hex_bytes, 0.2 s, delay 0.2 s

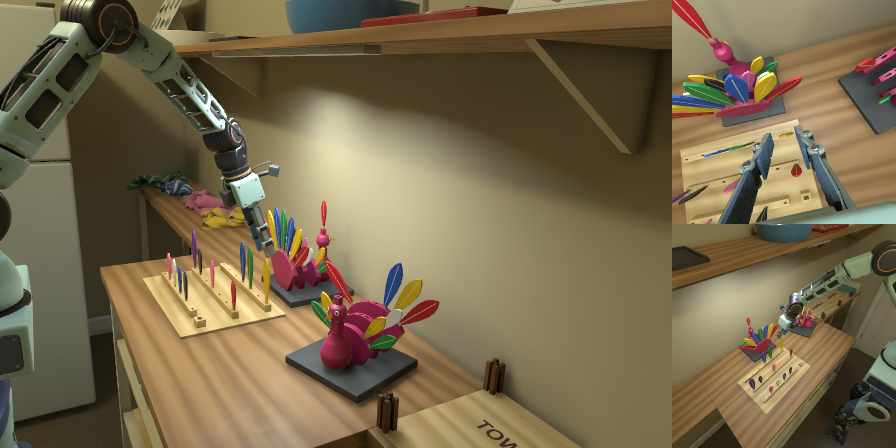R -159 405 1219, 29 94 17, 51 0 -86, 39. Base. Camera 1436, 1 27 96, 100 -3 0

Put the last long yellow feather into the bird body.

7D0800885800800800B88800800800
